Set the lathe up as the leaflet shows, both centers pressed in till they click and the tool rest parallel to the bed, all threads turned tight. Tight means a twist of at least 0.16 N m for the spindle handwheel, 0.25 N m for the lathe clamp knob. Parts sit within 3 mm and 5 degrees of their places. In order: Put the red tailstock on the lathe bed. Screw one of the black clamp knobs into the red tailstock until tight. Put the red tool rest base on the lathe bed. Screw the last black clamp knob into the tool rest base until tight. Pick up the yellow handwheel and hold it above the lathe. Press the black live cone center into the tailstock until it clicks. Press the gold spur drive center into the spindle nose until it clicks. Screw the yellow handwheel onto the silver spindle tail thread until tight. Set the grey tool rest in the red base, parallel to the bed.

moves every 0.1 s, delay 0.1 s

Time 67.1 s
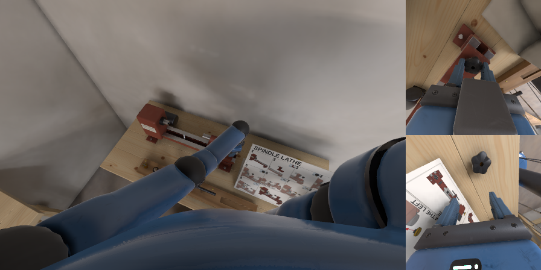C560 R615725267482598495443485419070e549654253 L538711347496600503501503400041e491624289

L499500500496554502500
L499500500497554502500
L499500500497554502500
L499499500497554502500
L499499500497556502500
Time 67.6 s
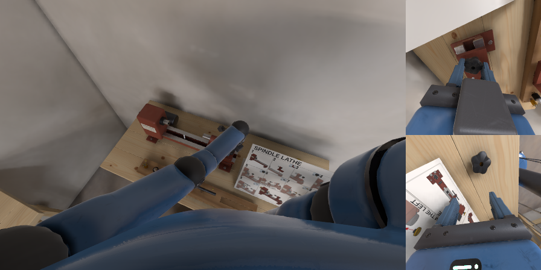C560 R615725267482598495443485419070e549654253 L538711347497600503416499446040e491624289

L499500499497553502490
L499500499498534502490
L499500498499513502490
L499500498499504502490
L499500498499503502490
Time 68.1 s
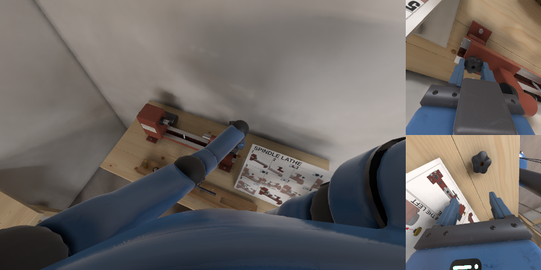C560 R615725267482598494443485419070e549654253 L538711347497600502401497510040e491623289

hold
hold
hold
L499500498500503501525
hold
hold
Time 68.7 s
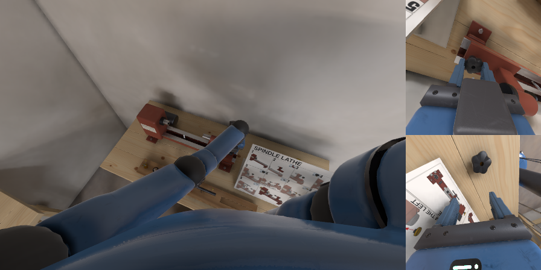C560 R615725267482598494443485419070e549654253 L538711347497600502401497511039e490623289

hold
hold
hold
L500496501
L501491501
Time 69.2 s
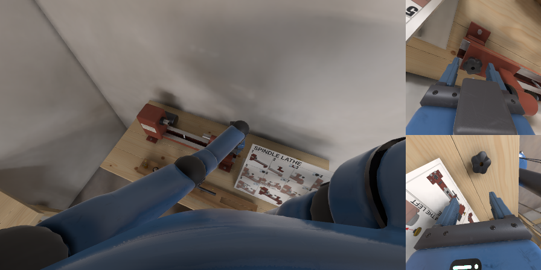C560 R615725267482598494443485419070e549654253 L537711347496600502401496513064e491623289

L501484500
L501475498500499500500
L498469494500497501500
L495467489501494502500
L490468482502490502500
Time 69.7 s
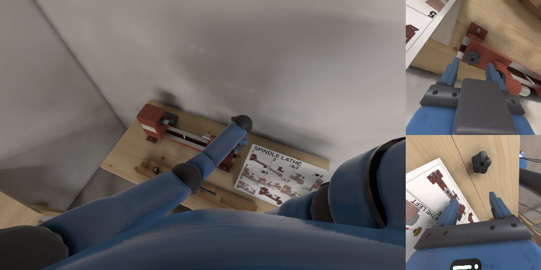C560 R615725267481598494443485419070e549654253 L537699345495600502401495510064e488628285

L485471475503487502500
L479476472503485502500
L473483473503484502500
L468495478502483501500
L464508486501482500500
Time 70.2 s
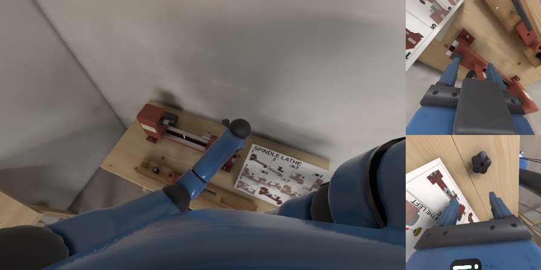C560 R615725267481598494443485419070e549654253 L527686332491599507402493483064e479641273

L461518493500482499500
L460525496499482498500
L460528496499481498500
L460528494500481498500
L461526491500482498500
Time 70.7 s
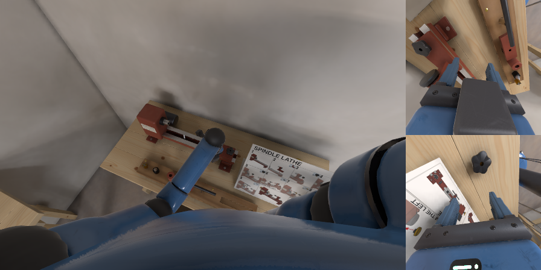C560 R615725267481598494443485419070e549654253 L505698328493600503413495450064e464649263

L462524489500482498500
L463523487500482498500
L465522485500482498500
L466520484500482498500
L468519482499482498500
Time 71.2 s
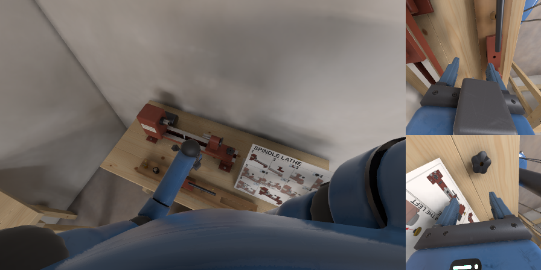C560 R615725267482598494443485419070e549654253 L485711321497600501435499424064e452653250

L471517481499483498500
L475515481500484498500
L481511485500488499500
L487507490500492500500
L493503494500495500500
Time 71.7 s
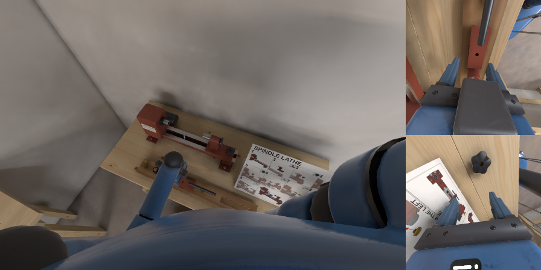C560 R615725267482598495443485419070e549654253 L471719312500600500459500409064e446654237

hold
L500500500
hold
L500500500
hold
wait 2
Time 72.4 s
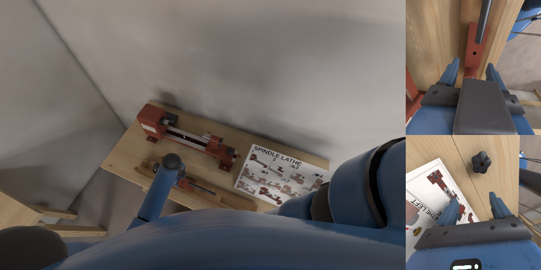C560 R615725267482598494443485419070e549654253 L470719311500600500462500408064e445654235

L499507500
L499513500
L499514500
L500512500
L500514500
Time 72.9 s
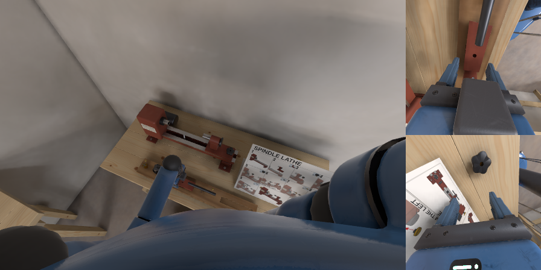C560 R615725267482598494443485419070e549654253 L470724311500600500462500408064e445654236

L500515500
L500514500
L500511500
L500506500
hold
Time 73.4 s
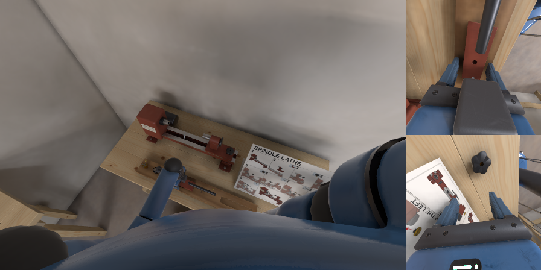C560 R615725267482598494443485419070e549654253 L470732311500600500462500408064e446654237

hold
L500499500500500500460
L500500500500500500460
L500500500500500500460
L500500500500500500460
L500499500500500500460
L500500500500500500490
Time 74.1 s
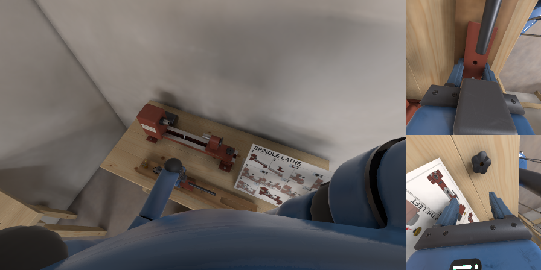C560 R615725267482598494443485419070e549654253 L470732311500600500462500408044e446654237

L500499500500500500490
L500498500500500500490
L500495500
L500491500
L500487501
L501486502
L503484505
